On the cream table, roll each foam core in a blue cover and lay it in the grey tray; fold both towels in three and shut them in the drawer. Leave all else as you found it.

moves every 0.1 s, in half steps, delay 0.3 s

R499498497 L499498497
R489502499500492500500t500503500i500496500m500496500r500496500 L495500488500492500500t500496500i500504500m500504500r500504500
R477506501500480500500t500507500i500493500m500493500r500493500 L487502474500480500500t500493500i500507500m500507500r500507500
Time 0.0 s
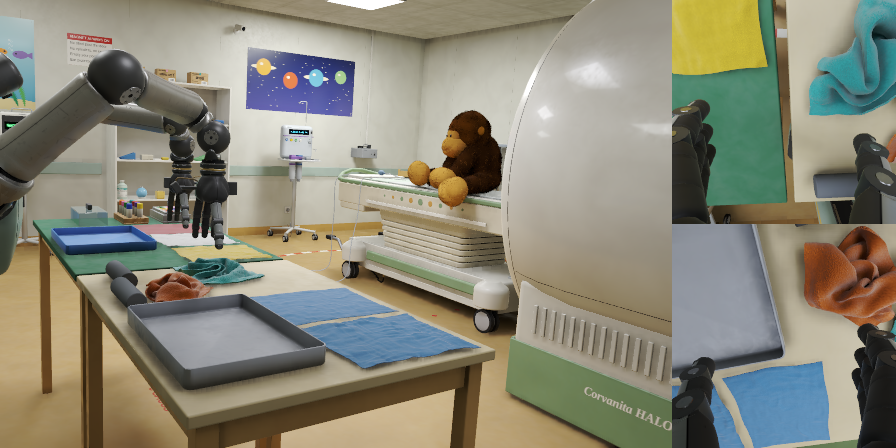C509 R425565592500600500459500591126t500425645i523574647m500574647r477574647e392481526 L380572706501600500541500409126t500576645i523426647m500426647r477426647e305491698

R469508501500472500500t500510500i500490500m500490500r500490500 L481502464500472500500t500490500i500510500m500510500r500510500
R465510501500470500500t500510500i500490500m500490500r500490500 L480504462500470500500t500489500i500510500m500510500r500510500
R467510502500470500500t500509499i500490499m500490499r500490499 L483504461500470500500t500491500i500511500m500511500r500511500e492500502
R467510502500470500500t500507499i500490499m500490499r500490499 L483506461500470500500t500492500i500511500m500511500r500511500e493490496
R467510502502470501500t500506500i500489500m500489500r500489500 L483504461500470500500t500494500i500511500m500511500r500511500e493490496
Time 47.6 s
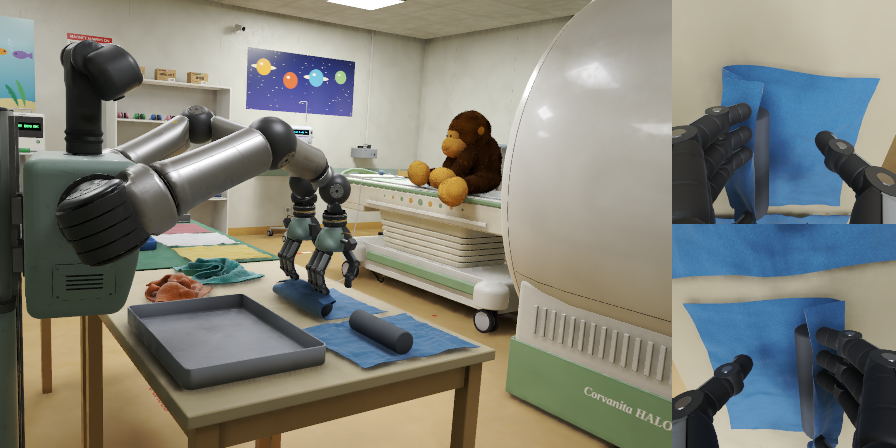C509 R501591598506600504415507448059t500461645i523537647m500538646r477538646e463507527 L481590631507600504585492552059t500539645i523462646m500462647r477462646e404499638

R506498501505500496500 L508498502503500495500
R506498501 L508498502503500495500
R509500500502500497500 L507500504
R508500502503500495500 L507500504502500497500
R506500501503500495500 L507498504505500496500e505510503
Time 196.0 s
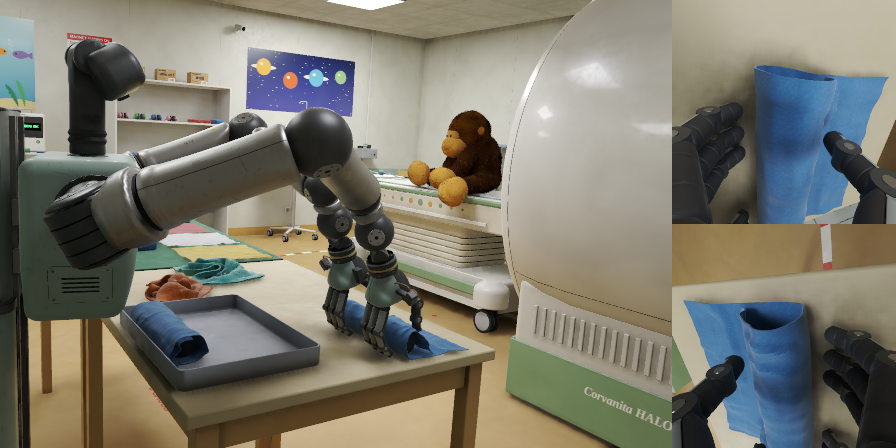C509 R533601536529594518420534451074t500453645i523545647m500545647r477545646e486504460 L514601567529594518580466549074t500547645i523455646m500455647r477455647e442503600

Rt500509500i500491500m500492500r500491500 Lt500491500i500509500m500509500r500508500
Rt500511500i500489500m500489500r500489500 Lt500489500i500511500m500511500r500511500
Rt500512500i500489500m500488500r500489500 Lt500488500i500511500m500512500r500511500
Rt500503500i500499500m500499500r500499500 Lt500498500i500501500m500501500r500501500
Rt500506499i500497499m500497499r500497499 Lt500494499i500503500m500503500r500503499
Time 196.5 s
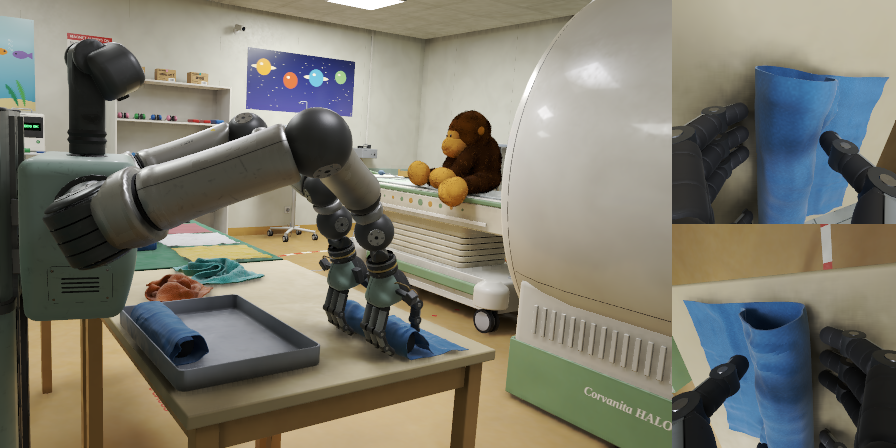C509 R533601536529594518420534451063t500459645i523539647m500540647r477539646e486505460 L514601567529594518580466549063t500541645i523461646m500461647r477461647e442503600

Rt500502500i500497500m500497500r500497500 Lt500490498i500505499m500505499r500505499
Rt500501500i500499500m500499500r500500501
Rt500504500i500498500m500498500r500498500
Rt500508498i500497499m500496499r500496499 Li500503500m500506499r500506499
Rt500510498i500496499m500495499r500495499 Lt500491498
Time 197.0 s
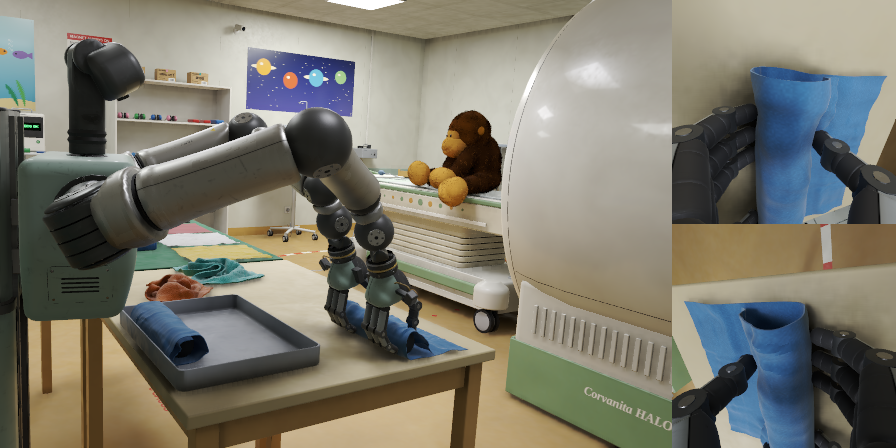C509 R533601536529594518420534451049t500466645i523532646m500533647r477533646e486505460 L514601567529594518580466549050t500534645i523469646m500467647r477467647e442503600

hold
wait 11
R497490498 L497490498
R495482497 L495482497
R490480497 L492480498m500507499
R488484498 L488484498
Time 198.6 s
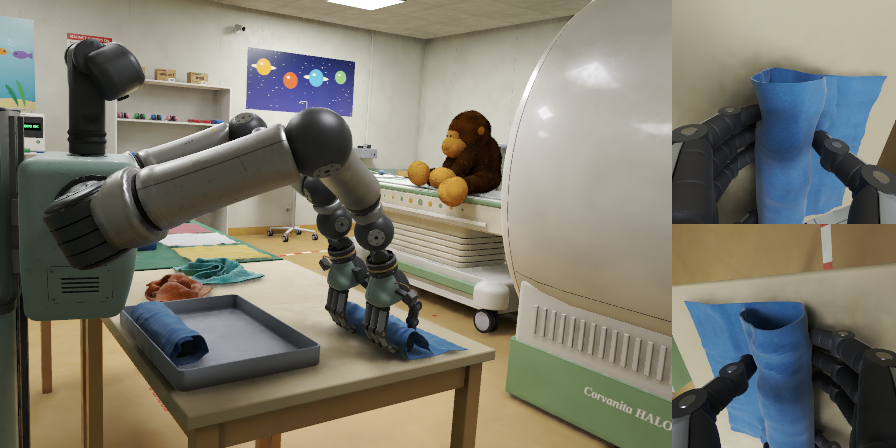C509 R533601536529594518420534451049t500467645i523531646m500533647r477533647e486505460 L514601567529594518580466549049t500534645i523473646m500467647r477467647e442503600

R480488498 L480488498
R472490501 L472490501
R464492503t500499500i500498500m500499500r500501500 L464492503
R459494504t500503500i500499500m500498500r500498500 L459494504
R456496505t500507499i500497500m500496499r500496500 L456496505
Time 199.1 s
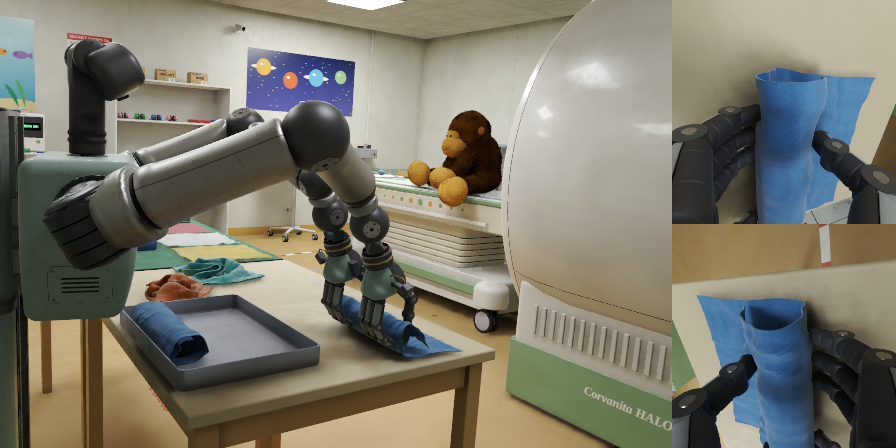C509 R529597535529594518420534451049t500467645i523531646m500533647r477533647e485502458 L510597567529594518580466549049t500534645i523473646m500467647r477467647e441501601

R458498506t500510498i500496499m500495499r500495499 L458496506
R459498507e496490511 L459498507
R457498508 L458498509
R457498508 L457498508e484490516
R458498506 L458498506
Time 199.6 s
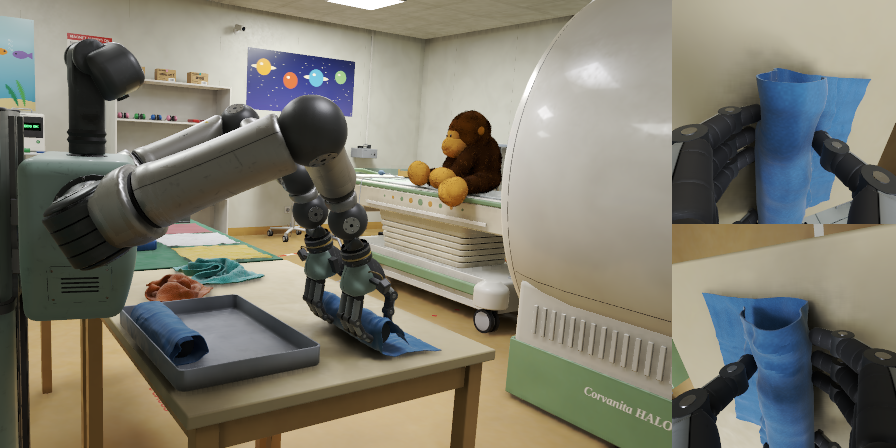C509 R519597537529594518420534451049t500467645i523531646m500533647r477533647e484501457 L500596568529594518580466549049t500534645i523473646m500467647r477467647e437498607

R461498501 L462498502
R465498497 L465498497
R467500493 L468498491
R471500491 L469500490
R474500490 L472500489
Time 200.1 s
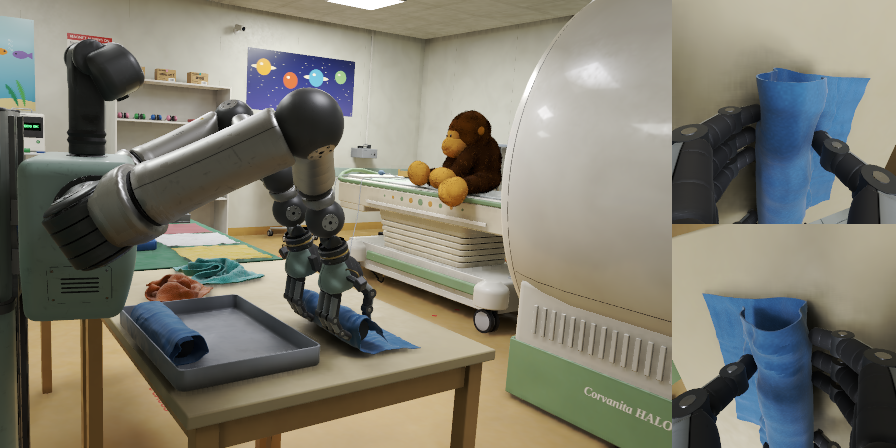C509 R508596538529594518420534451048t500467645i523531646m500533647r477533646e483498459 L489596570529594518580466549049t500534645i523473646m500467647r477467647e432496612

R475500491 L475500491
R483498493 L484498496
L494498499
hold
hold
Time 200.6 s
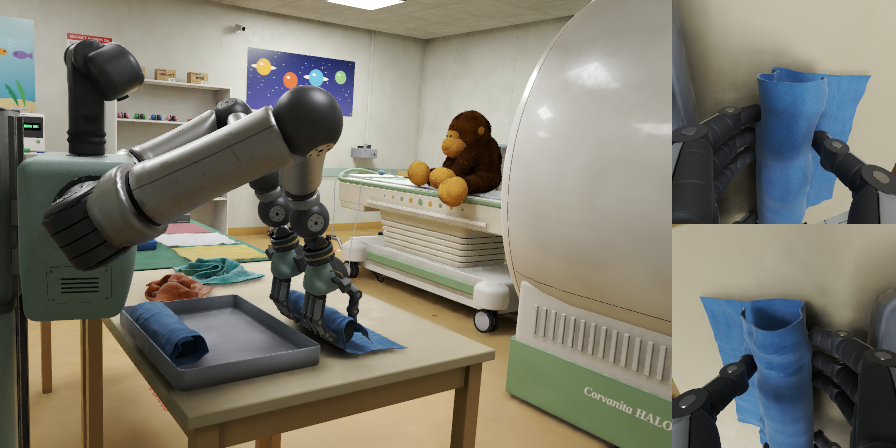C509 R501597536529594518420534451048t500467645i523531646m500533647r477533646e483497457 L482596567529594518580466549049t500534645i523473646m500467647r477467647e432495612

hold
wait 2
R497504501494500506500 L498504499496500507500
R499510502489500515500 L500508500491500516500
R501512503489500519500 L501510503489500516500
R501510503490500517500 L501510503489500516500
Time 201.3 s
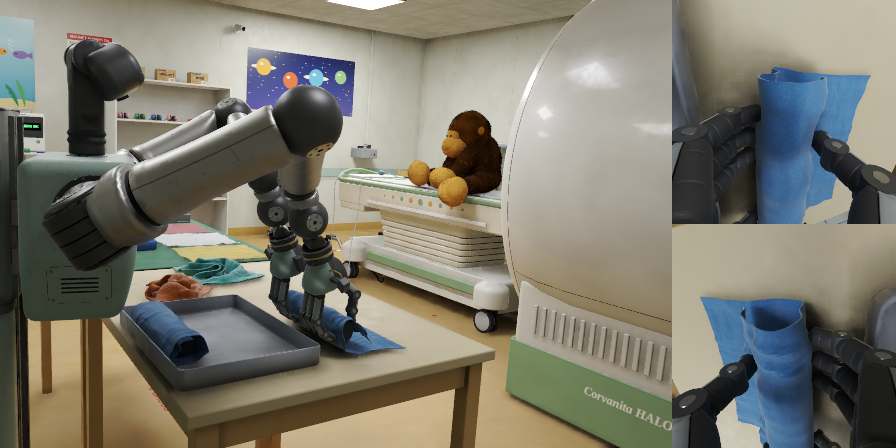C509 R501597536529594518420534451048t500467645i523531646m500533647r477533646e482497457 L482596567529594518580466549049t500534645i523473646m500467647r477467647e431495612

R499508502490498517500e502502526 L500508500489500516500
R500506500490498517500e502504529 L500508500489500516500
R499504502490500517500 L502506501489500516500
R501504503489500519500i500496500 L502504501487500516500
R501502503489500519500 L502500501487500516500
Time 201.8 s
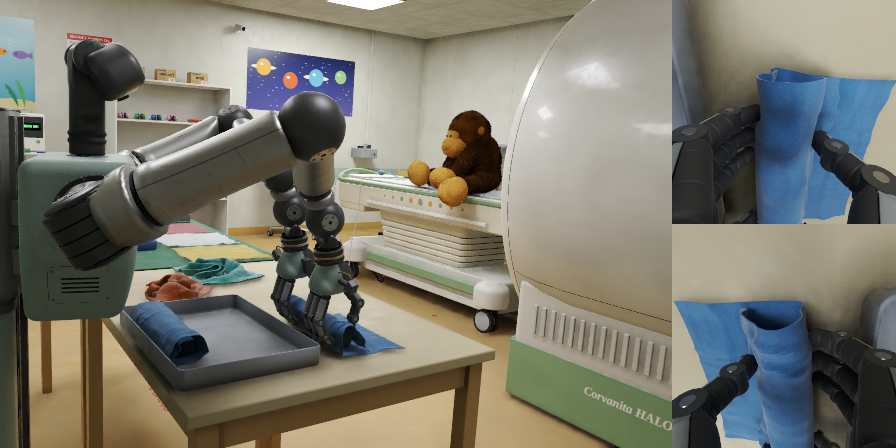C509 R501600536514599509416517449048t500467645i523531646m500533647r477533646e483499462 L482599567514599509584484551049t500534645i523473646m500467647r477467647e432499616

R501500503490500517500 L503498502486500517500
R501502503492500518500 L503498502486500517500
R501502503491500520500 L503500502489498516500t500491499e507508495
R503502504491500520500 L505500503489498516500
R503502504492500518500 L505498503487500516500
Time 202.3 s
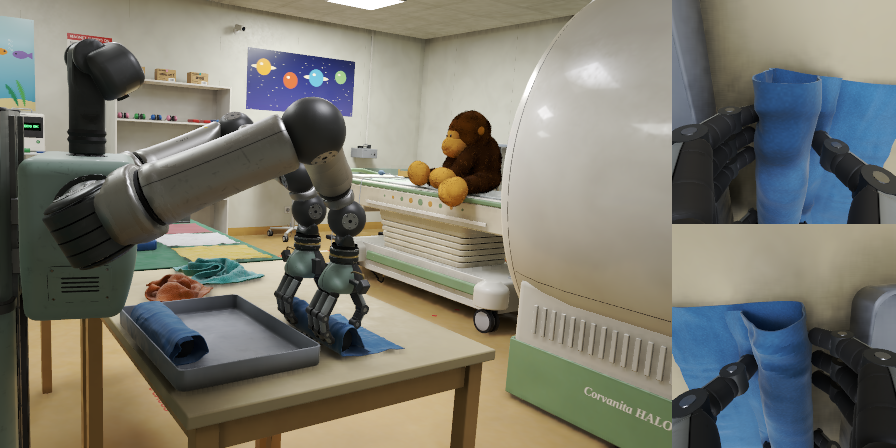C509 R502601536497600499415497448048t500467645i523530646m500533647r477533646e484501470 L483600568498600497585504552049t500534645i523473646m500467647r477467647e433503618

R503502504491500520500 L507498504486500517500
R504502505489500519500 L507498504486498517500r500507499
R504502505489500519500 L507500504487498516500t500491498
R504502505493500517500 L507500504488498514500
R503502504496500511500 L504500500492500510500
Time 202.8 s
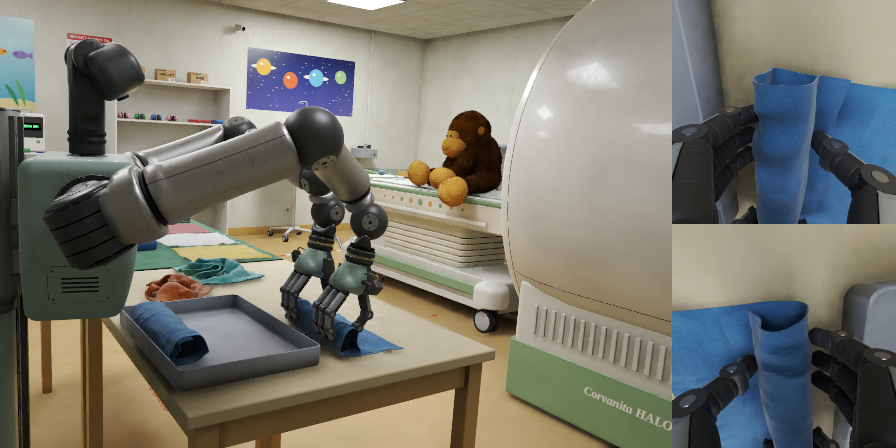C509 R503601537478597491417477450048t500467645i523530646m500533647r477532646e484504481 L484600569482597485583523550049t500533645i523473646m500467647r477466647e435506617

L502498497498500503500
hold
hold
R496502500
L499500497
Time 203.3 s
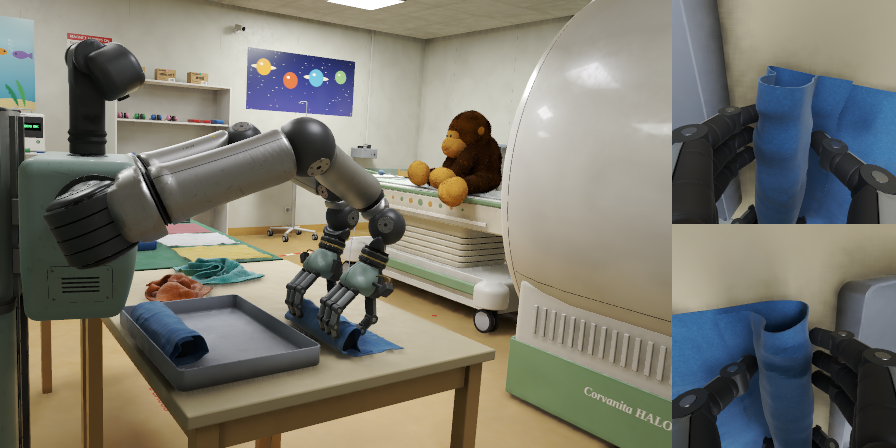C509 R505601538466593485420463452048t500467645i523531646m500533647r477533646e481507494 L485601570472593476580536548049t500533645i523473646m500466647r477466647e438508614

R499500502503498495500t500508499i500497500 L503498499504500497500t500492499m500507499r500506499
R506496506507498488500t500502500i500501500m500499500r500499500 L510494503510500490500t500498499i500496500m500503499r500503499
R508490507509498480500t500496500i500505500m500503500r500504500 L511490504514500483500t500504500i500491501m500498500r500498500
R506486506512500475500t500493500i500507500m500505500r500506500 L510486503516500479500t500507500i500489501m500496500r500496500
R505484503513500473500t500492500i500507500m500505500 L506484501519500478500t500507500m500495500r500495500
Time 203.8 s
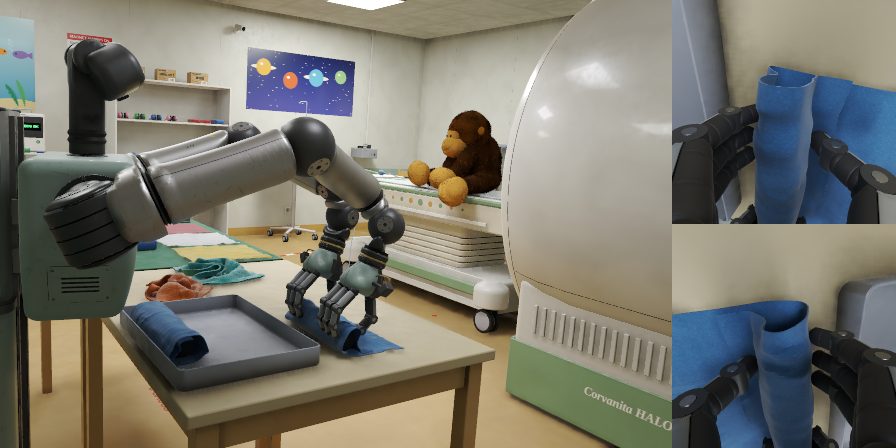C509 R505601538468594486420465451048t500467645i523531646m500533647r477532646e481507493 L486600570473594477580535549049t500533645i523473646m500466647r477466647e438508614

R504484500512500475500t500495500i500504500 L503484502519500478500t500505500i500496500m500497500r500497500
R503484502512500475500 L503486502517500477500t500502500
R504484505511500476500 L503488502516500479500
R503486504512500479500 L502488501515500481500
R502488501512500479500 L502488501513500480500
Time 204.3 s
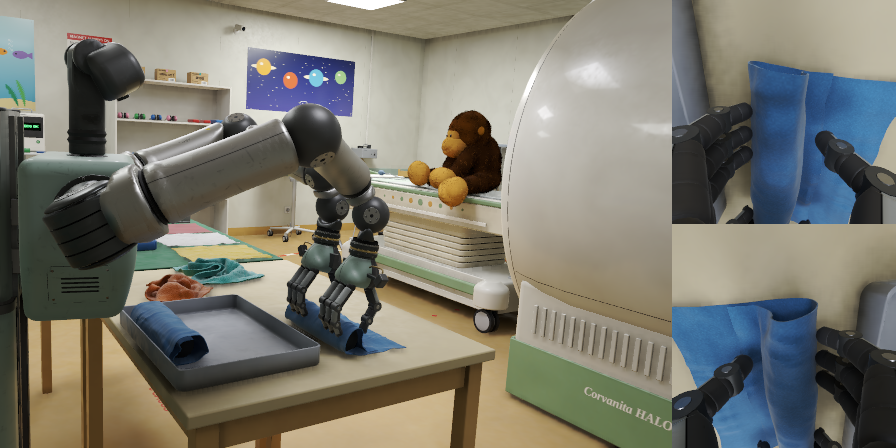C509 R507598540489599495415488448059t500461645i523538646m500537647r477538646e483502480 L489597571490599492585513552059t500539645i523463647m500462647r477462647e435503615

R503488502512500479500 L502488501512500482500
R502488501512500482500 L501488503512500482500
R502488501512500482500e498490471 L501490503513502480500e492482493
R503488499512500479500e496488475 L502490501512500479500e493482492
R502488501512500479500 L502488501511500481500
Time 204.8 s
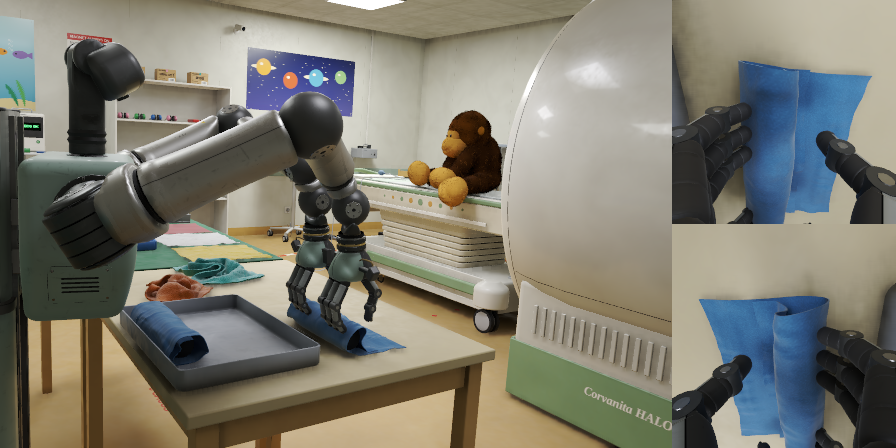C509 R509595541510599505415511448060t500460645i523538646m500538647r477538646e483498470 L490594572509599505585490552060t500540645i523462647m500462647r477462647e432498615

R503488502512500482500 L503488504512500482500
R504488505513500480500 L504488505513500480500
R505488503513500480500 L505490503513500480500
R503488502512500479500 L503490502513500480500
R505490503512500479500 L504490505512500479500
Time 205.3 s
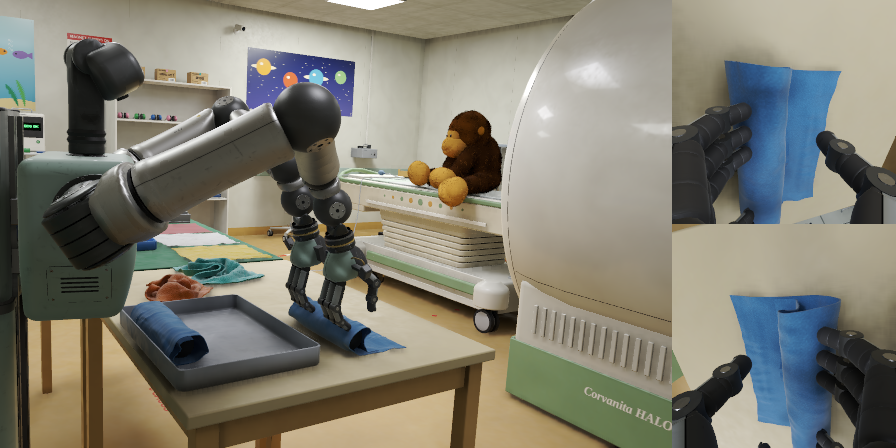C509 R510592542527595517419532451060t500460645i523538646m500538647r477538646e482496462 L492591573527595516581468550060t500540645i523462647m500462647r477462647e430493614

R504492505513500480500 L504490505512500479500
R504492505513500480500 L504492505513500480500
R503490502512500479500 L503492502514500478500
R503490502512500479500 L503492502514500478500
R503492502513500480500e500502496 L505492503513500480500e510488462
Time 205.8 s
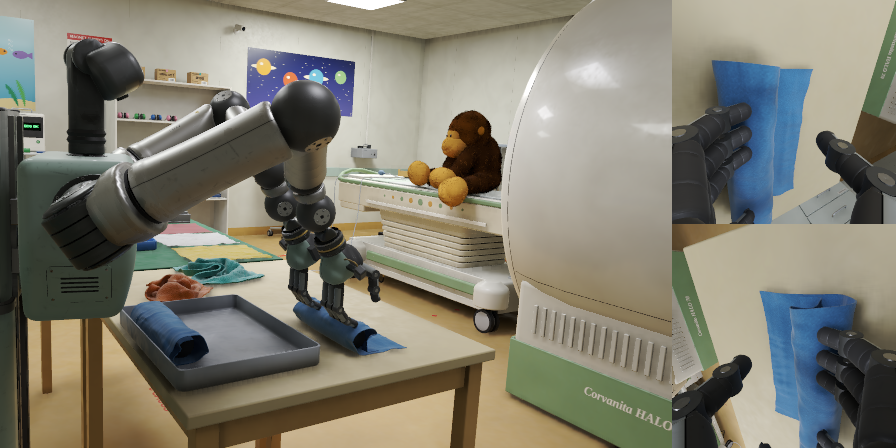C509 R513589543545585527427552456060t500460645i523538646m500538647r477538646e482496458 L494589574545585527573448545060t500540645i523462647m500462647r477462647e430490609

R505494503512500482500 L505492503511500481500e505478450
R504494505511500481500 L504494505511500481500r500499500e504480447
R504496505511500481500 L504494505512500482500
R506496506512500482500 L504496505511500484500e515500453
R506494506512500482500 L505496503511500481500e513494441
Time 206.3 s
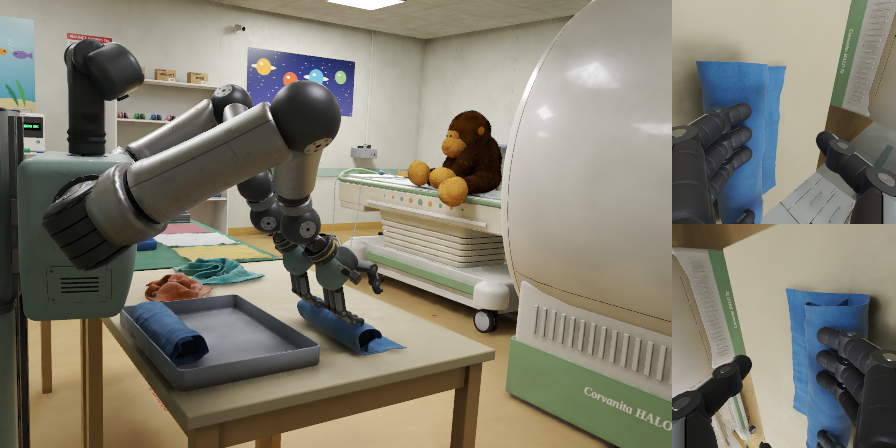C509 R515587544560572536439570463060t500460645i523538646m500538647r477538646e482496456 L496587575560572536561430537060t500540645i523462647m500462647r477462647e432487599

R508494507510500483500 L509496505510500483500e508494440
R511496509507500488500 L511496509509500489500e508502465
R515496511505500491500 L516496513507500492500e509508489
R518496512504500493500 L517496514504500493500e508510498
R517496514503500495500 L516496513503500495500e507510499
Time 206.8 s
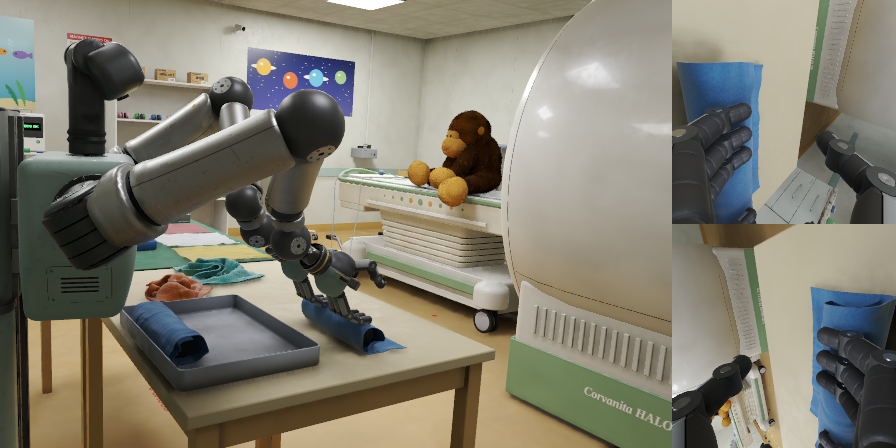C509 R517586546571556543452583471060t500460645i523538646m500538647r477538646e483499457 L498585577571556543548417530060t500540645i523462647m500462647r477462647e434484584

R516496513504500493500 L516496511504500493500e508510498
R515496511504500493500 L516496511504500493500
R513494510503500495500 L513496510503500495500
R513494510503500495500 L512496511503500495500r500501500
R510496510503500495500 L512498511503500495500r500501500
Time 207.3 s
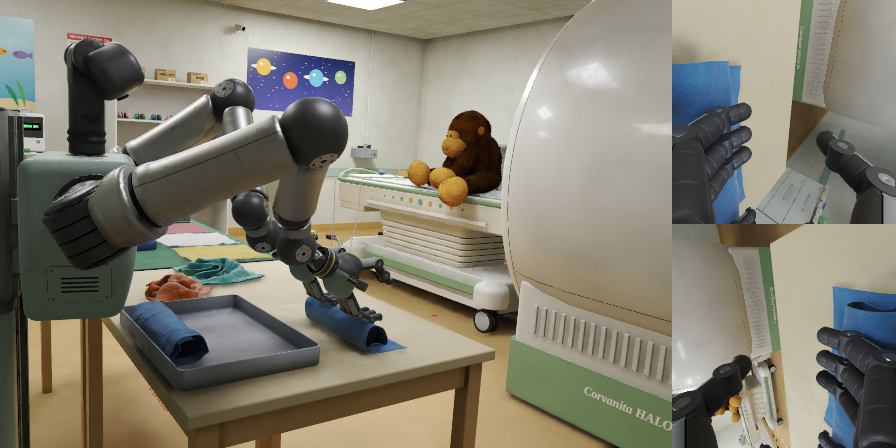C509 R522585549574550545458587474060t500460645i523538646m500538647r477538646e485502458 L504584580574550545542413526060t500540645i523462647m500462647r477462647e436486582

R511498509503500495500 L513498510503500495500r500501500
R511498509505498496500 L511498509503500495500r500499500
R513498510505500496500 L511498509503500495500r500499500
R513498510503500495500 L512498507503500495500
R512498511503500495500 L513500510503500495500
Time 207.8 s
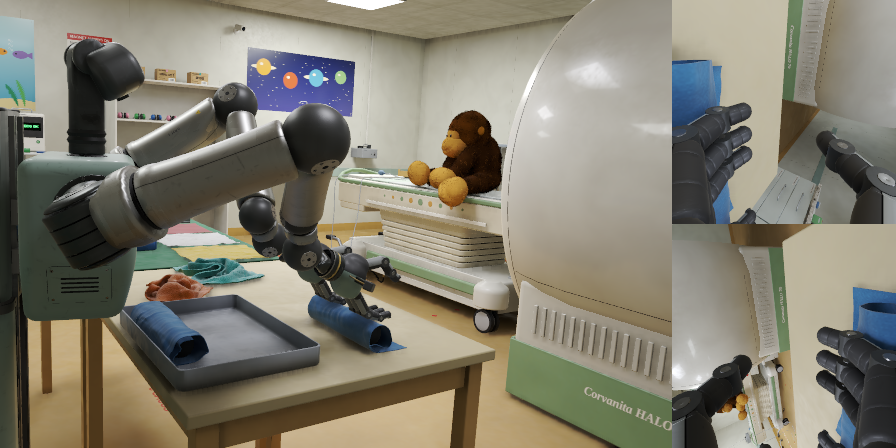C509 R527584552577545546462589476060t500460645i523538646m500538647r477538646e486503459 L508584583576545546538411523060t500540645i523462647m500462647r477462647e438488582

R514500512502500497500e506516501 L516500513
R516500511502500497500e508522498 L517500514502500497500e509518517
R518500512502500497500e509524496 L516502511502500497500
R518500512502500497500e507520499 L516502511502500497500
R516502511 L518500512
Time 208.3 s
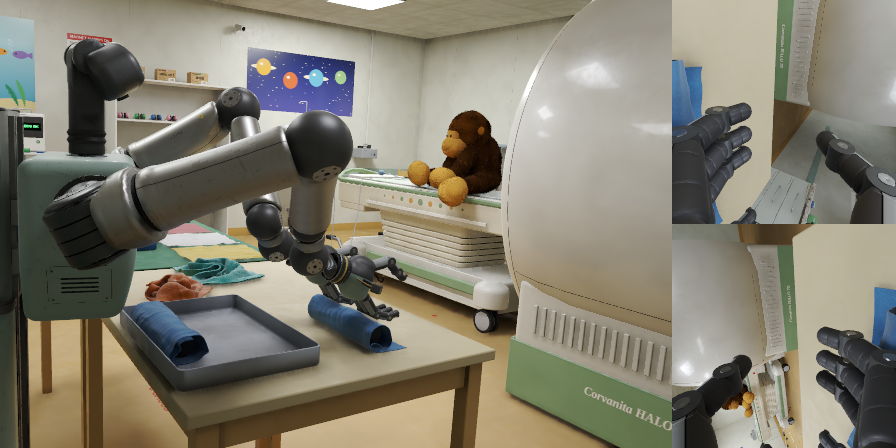C509 R531584554578540548466592479060t500460645i523538646m500538647r477538646e487506459 L512584586578540548534409521060t500540645i523462647m500462647r477462647e439490582

R512498511502500497500 L513500510501500498500
R503498506 L503500506
hold
R498498499
hold
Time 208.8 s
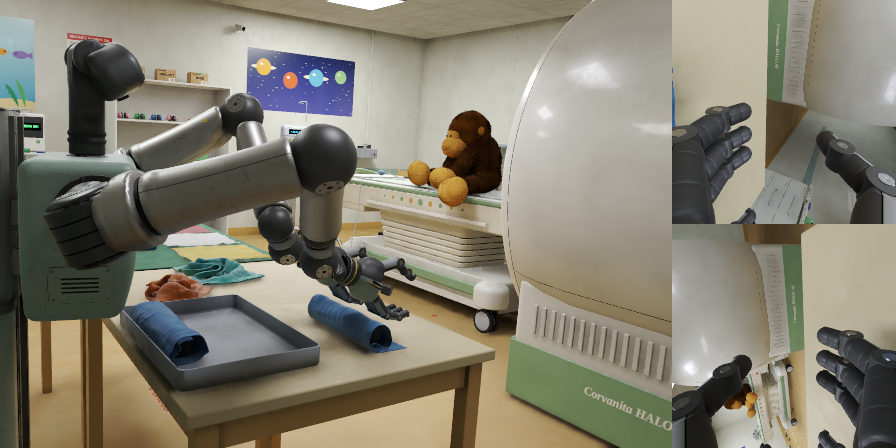C509 R536585558579537548468593481060t500460645i523538646m500538647r477538646e488510459 L518584589579538548532407520060t500540645i523462647m500462647r477462647e441493585

hold
R497484501498500503500t500498500i500501500m500502500r500501500 L498484499498500503500t500501500i500498500m500498500r500499500
R496470500496500507500t500495500i500505500m500505500r500505500 L498470499496500507500t500505500i500495500m500495500r500495500
R494468499495500509500t500492500i500508500m500508500r500508500 L496468500494500506500t500508500i500492500m500492500r500492500
R494476499492500510500t500489500i500511500m500510500r500511500 L494474499493500508500t500511500i500490500m500490500r500490500
R494484499489500515500t500488500i500511500m500511500r500512500 L492484498491500516500t500512500i500489500m500489500r500489500e479488546
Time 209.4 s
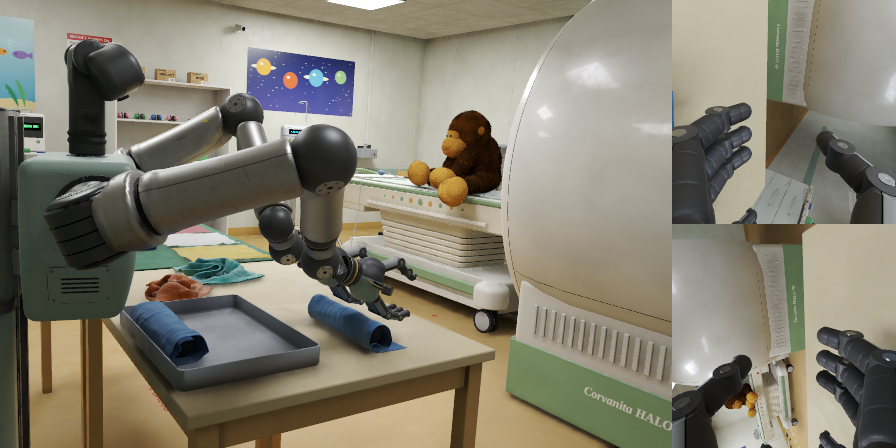C509 R537584558579538548467592480060t500460645i523538646m500538647r477538646e488510459 L518584589579539548533408520060t500540645i523462647m500462647r477462647e440492585

R490490497486500522500t500487500i500512500m500512500r500512500 L490490494487500523500t500513500i500488500m500488500r500488500e478496563
R485492494484500525500t500490500i500509500m500510500r500509500 L485492494484500525500t500510500i500490500m500490500r500490500e477496558
R480492491484500525500 L482492492484500525500t500507500
R479490488483500527500 L480492487483500527500
R478494486483500527500 L480494487483500527500
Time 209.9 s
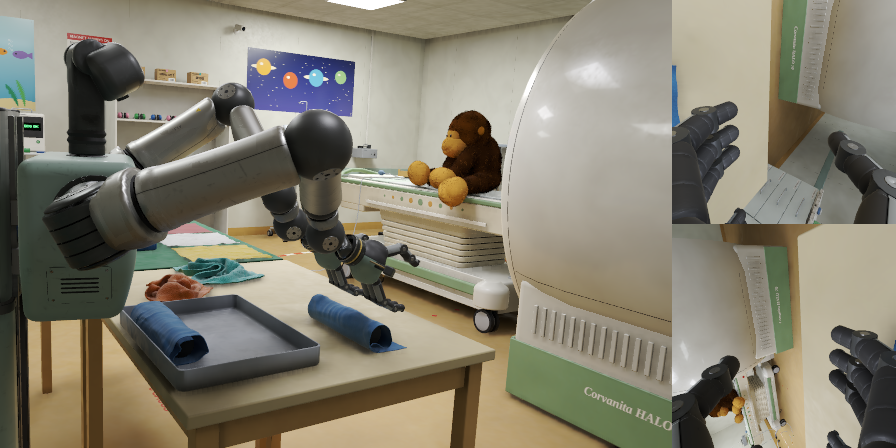C509 R535579557573552544456585473088t500447645i523552647m500552647r477553646e486505458 L516578588573552545545415527087t500553645i523448647m500448647r477448647e433487596

R480496487485500526500 L479496488483500527500
R479502488484500525500e494486515 L477502487484500525500
R476508486483500527500e495488522 L477508485484500525500
R474512485483500527500e497494521 L474512485484500525500
R476516486484500525500 L476516486484500525500
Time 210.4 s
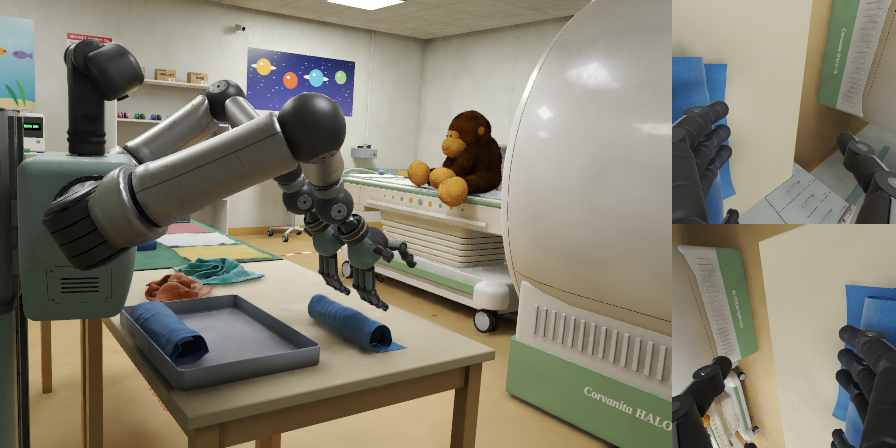C509 R530578553557574535437567461099t500441645i523558647m500558647r477558646e484499459 L511577585557575535564434539099t500559645i523442647m500442647r477442647e428485606

R477518487485500523500 L479518488484500525500
R483518490490500517500 L483518490489500519500
R484518491493500512500 L483518490493500512500
R484520491495500509500 L484520491496500507500
R489520491494500506500 L488520493496500507500
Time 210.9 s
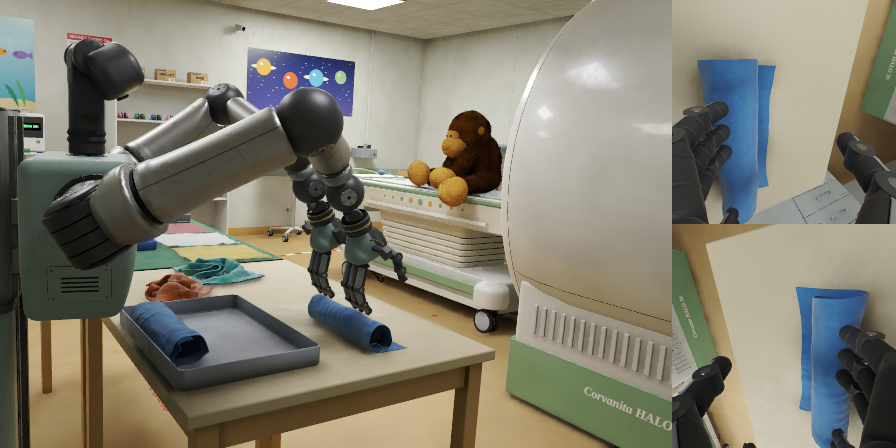C509 R523582550537590522423543453100t500441645i523558647m500558647r477558646e483498464 L505582581537590522577457547100t500559645i523442647m500442647r477442647e427487610

R493514496 L493512496
R497504498499500502500
hold
hold
R501506503 L501508503
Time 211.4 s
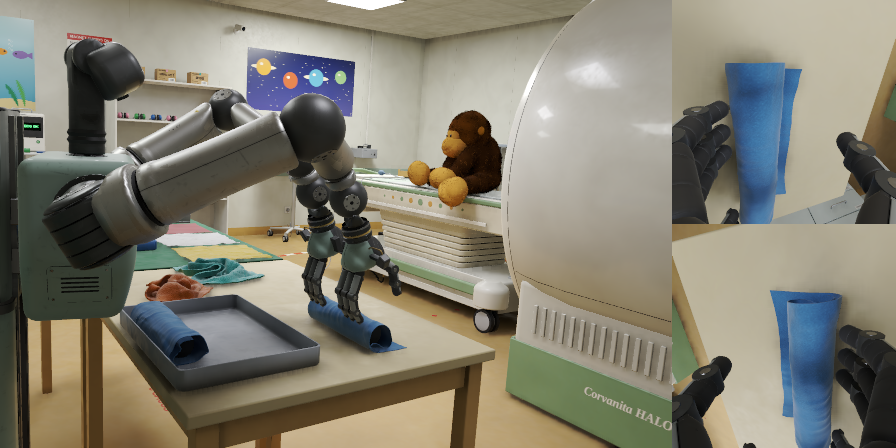C509 R520587548530594518420535451100t500441645i523558647m500558647r477558646e484500466 L502587579529594518580466549100t500559645i523442647m500442647r477442647e429490611

R506518506 L504520505
R508524507 L506524506
R509518505 L509520505
R509504505503500495500 L510506506503500495500
R510490508505500491500 L510490506505500491500
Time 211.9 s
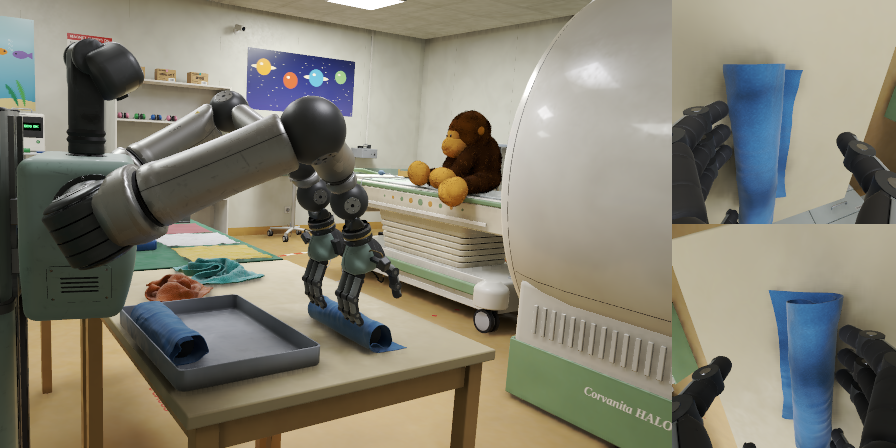C509 R521589548529594518420534451100t500441645i523558647m500558647r477558646e484501467 L502589579529594518580466549100t500559645i523442647m500442647r477442647e430491611

R510484508506500490500 L510482508506500490500e498490492
R511484509508500490500 L511484509506500490500
R514484508508500490500 L513486510506500490500
R514486508506500490500 L514488508506500490500
R511486509506500490500 L512486507506500490500
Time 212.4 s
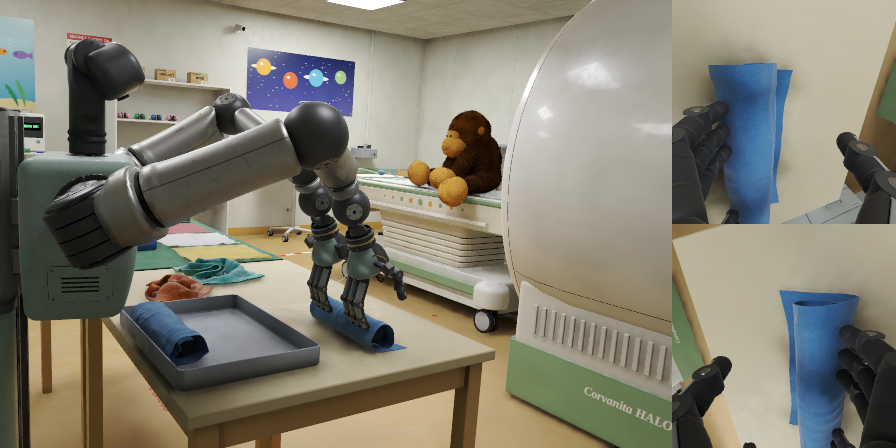C509 R524590550534592520422539452100t500441645i523558647m500558647r477558646e485502467 L505590581534592521579461548100t500559645i523442647m500442647r477442647e431491610

R511486509506500490500 L511486509506500490500
R513488510506500490500 L513488510506500490500
R513490510506500490500 L513490510508500490500
R515490511508500490500 L513490510508500490500
R514490508508500490500 L513490510506500490500
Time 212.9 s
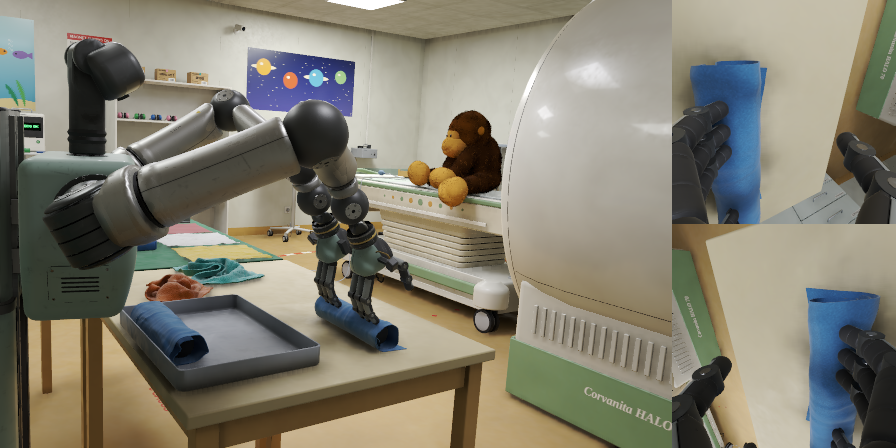C509 R528587553542587526426549454100t500441645i523558647m500558647r477558646e485502466 L510587584542587525574451545100t500559645i523442647m500442647r477442647e430490609

R512490507509500484500e498498495 L511490509509500484500
R509488505512500479500 L510490508512500479500e508508493
R506488506514500478500 L507490504514500478500e513516498
R508490507514500478500 L507492504514500478500e515516494
R509494505514500478500 L509492505514500478500
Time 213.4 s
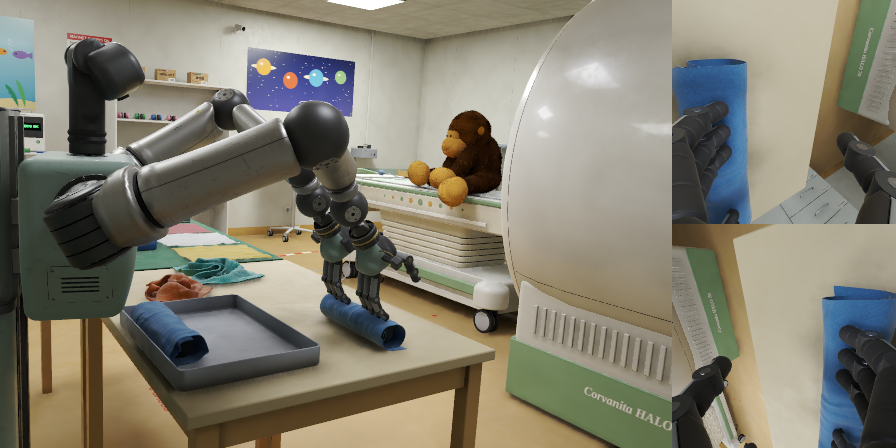C509 R533584555551580531432560458100t500441645i523558647m500558647r477558646e485502464 L514584587551580531568440542100t500559645i523442647m500442647r477442647e430489608

R507494504514500478500 L509494505513500477500
R509496505511500481500 L510496508511500481500
R511496509507500488500 L511498509509500489500
R514498512506500490500 L513498510508500490500
R513498510505500491500 L511498509505500491500
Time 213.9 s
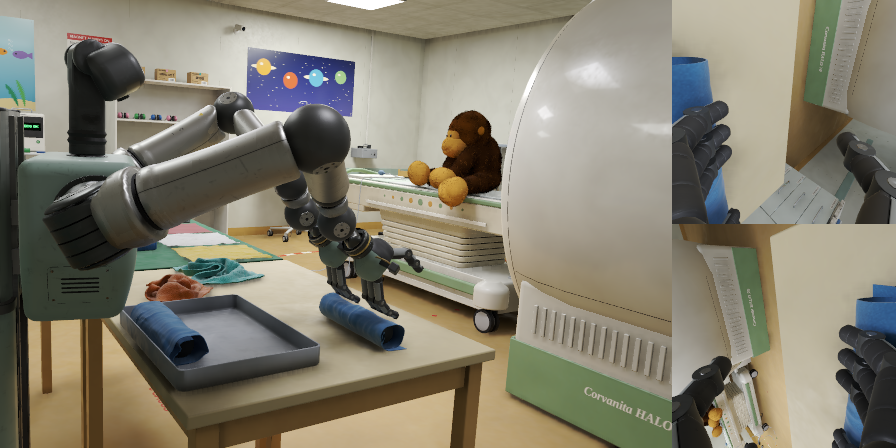C509 R536582557566563541446578467100t500441645i523558647m500558647r477558646e486504460 L517582588566563540554422533100t500559645i523442647m500442647r477442647e433491605

R507498504503500495500 L506496506503500495500
hold
hold
hold
hold
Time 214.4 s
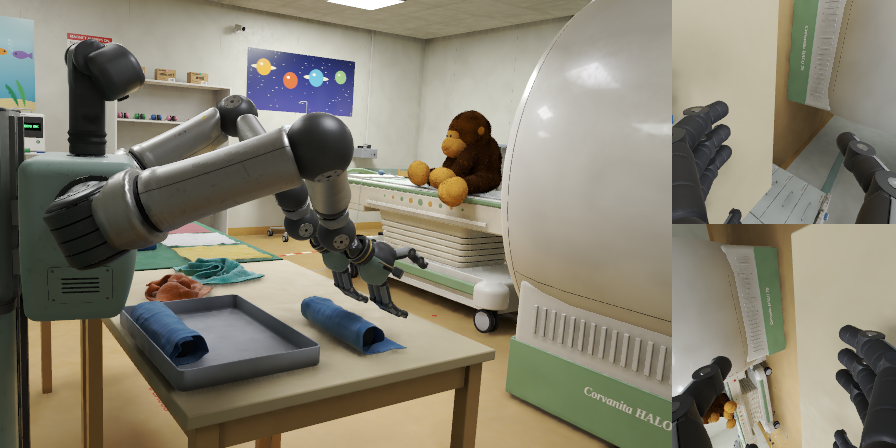C509 R540582559571555543453584471100t500441645i523558647m500558647r477558646e487506461 L521581591571555544547416528100t500559645i523442647m500442647r477442647e435493603

hold
hold
hold
hold
hold
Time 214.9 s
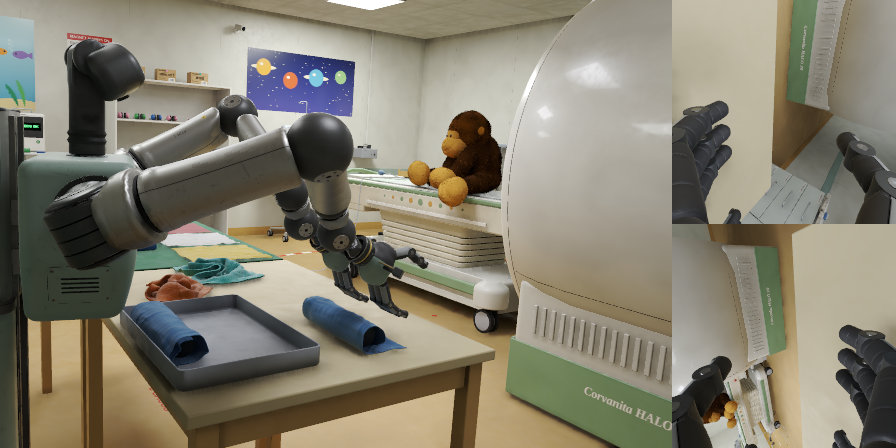C509 R539581559571555544453584471100t500441645i523558647m500558647r477558646e487506461 L521581591571555544547416528100t500559645i523442647m500442647r477442647e435493603

R492488493494500510500 L493486492492500510500
R488478484488500521500 L488476484487500520500
R481480480485500523500 L480478482485500523500
R474492481485500523500 L474490481485500523500
R470498481484500525500 L470496481484500525500
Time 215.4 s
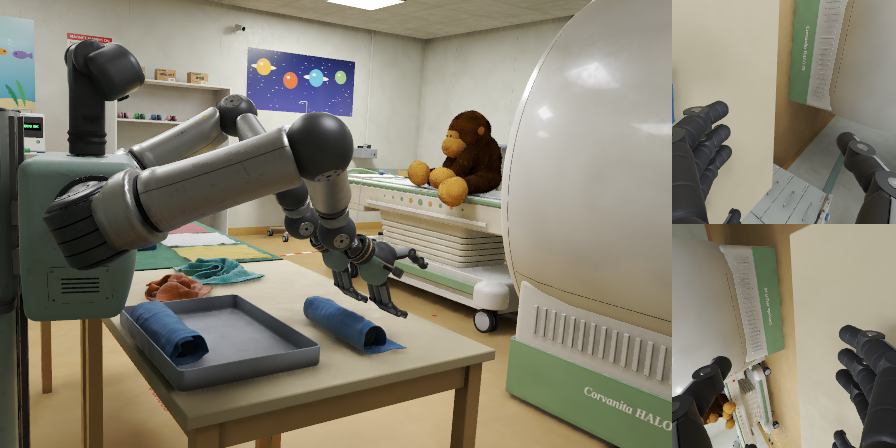C509 R539581559570558543451582470100t500441645i523558647m500558647r477558646e486505461 L520581590570558542549418530100t500559645i523442647m500442647r477442647e434492604

R465498481484500525500 L466498479485500526500e488490509
R463498480485500523500 L465498481486500524500
R462500479485500523500 L464500478485500523500
R462510479485500523500e495490513 L462510479485500523500
R463518480486500522500e498494512 L462518479487500523500
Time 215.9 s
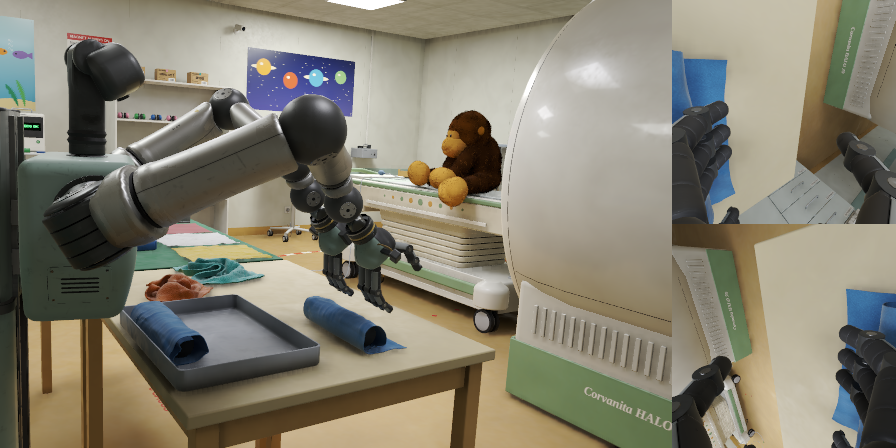C509 R532579553554577533434563460100t500441645i523558647m500558647r477558646e484500460 L513578585554578533566437540100t500559645i523442647m500442647r477442647e429489608

R468522480487500520500e500502512 L467522482488500521500
R473522483489500519500e503506511 L473522483489498516500
R478522486493500512500 L476522486491498511500
R481518489496500507500 L481518489496500507500
R484518491 L484518491
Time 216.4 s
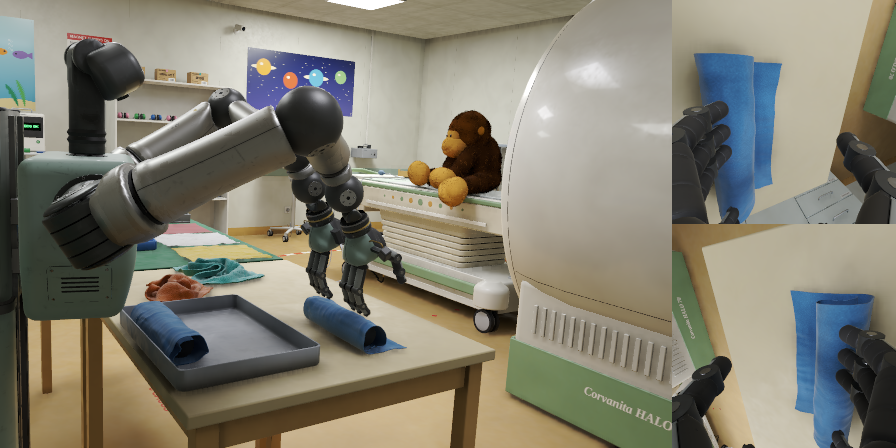C509 R522583548536590522423543453100t500441645i523558647m500558647r477558646e483497462 L503582579536591522578458547100t500559645i523442647m500442647r477442647e428489611

R488516493498500503500 L488518493498500503500
R495510497
hold
L498498499
hold
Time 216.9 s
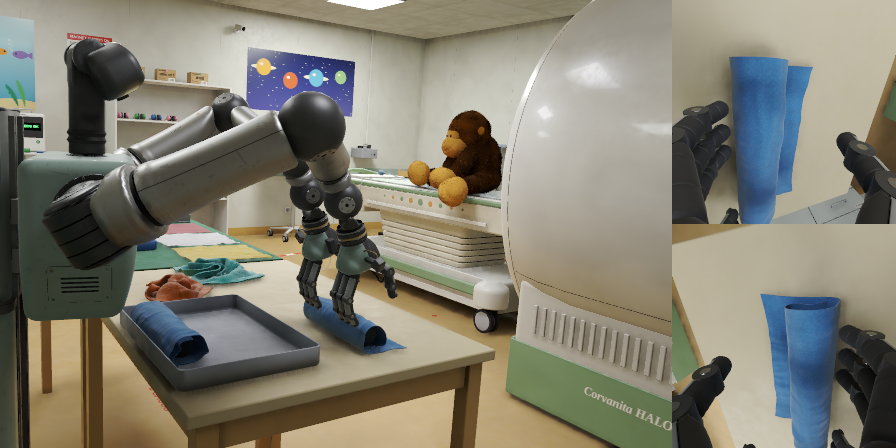C509 R517588545529594518420535451100t500441645i523558647m500558647r477558646e484499462 L499588576529594518580465549100t500559645i523442647m500442647r477442647e430492612

hold
hold
R499518502 L499520502
R503536504 L503536504
R509530505 L508530507
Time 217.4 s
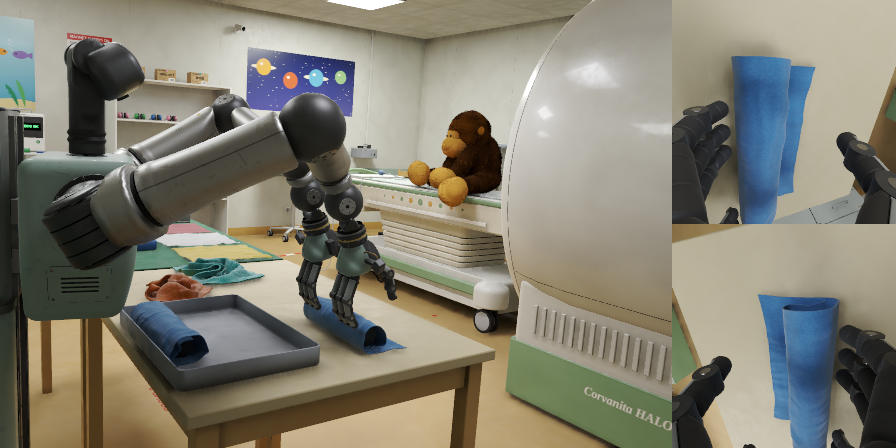C509 R518589545529594518420534451100t500441645i523558647m500558647r477558646e484500463 L499588576529594518580466549100t500559645i523442647m500442647r477442647e430492612

R512512507 L512510507
R511494509503500495500 L512496507502500497500
R510486508505500491500 L511486509504500493500
R510484506505500491500 L511484509505500491500
R512484507505500491500 L510484508505500491500
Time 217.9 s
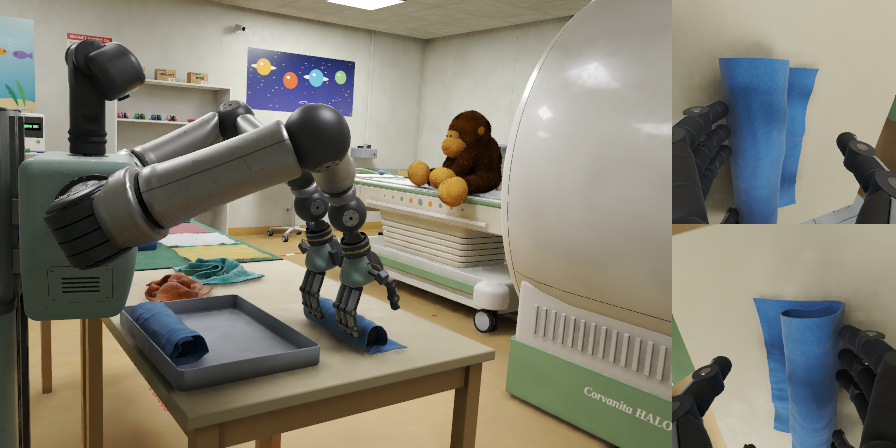C509 R520594546529594518420534451100t500441645i523558647m500558647r477558646e485503465 L501594577529594518580466549100t500559645i523442647m500442647r477442647e432496612

R511484509505500491500 L512486507505500491500
R511486509505500491500 L512486507505500491500
R514486508505500491500 L513486510506500490500
R512486507505500491500 L511486509506500490500
R513488510507500492500 L513488510507500492500e500492491
